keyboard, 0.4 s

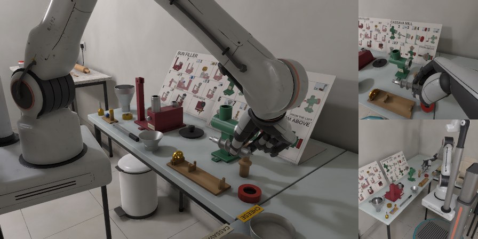R 157 318 648, -36 85 38, 77 3 64, 11, tips 21 51 175, 34 84 178, 9 83 178, -14 60 80, -31 59 73. Base. Camera 435, 0 35 94, 100 0 0

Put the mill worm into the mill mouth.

> d77 r14 w13 k8 e1 j10 x11
